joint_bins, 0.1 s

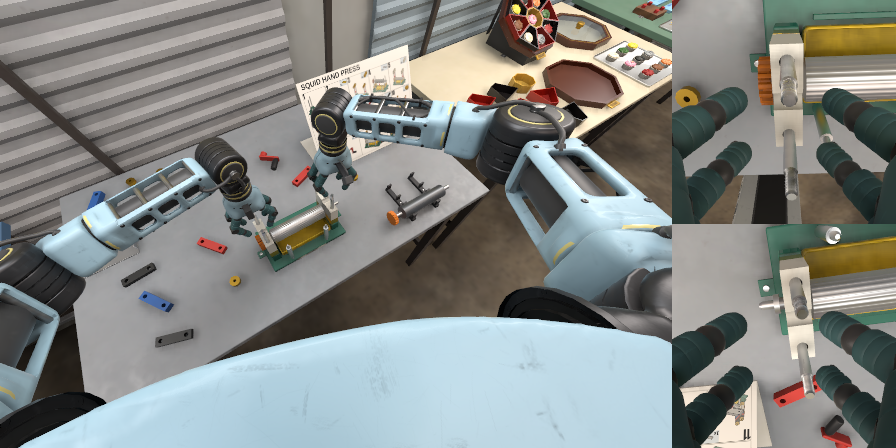R joints 74 24 -91 78 77 -78 -47, 520 -88 196, 1 2 -100, -22 98 2, 39, tips 18 -28 131, 19 27 131, -19 28 131, -19 -28 131. L joints 55 33 -73 94 -119 88 -15, 462 122 171, -1 0 -100, 30 -95 0, 41, tips 18 29 131, 19 -28 131, -19 -28 131, -19 29 131. Torso joints 911. Base. Camera 119 -12 742, 46 -10 -88, -21 -98 0

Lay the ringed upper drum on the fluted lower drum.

128 146 131 141 130 124 148 103 128 128 128 128 128 128 128 128 128 128 128 128 132 133 131 130 134 133 118 112 128 128 128 128 128 128 128 128 128 128 128 128 128 128 128 128
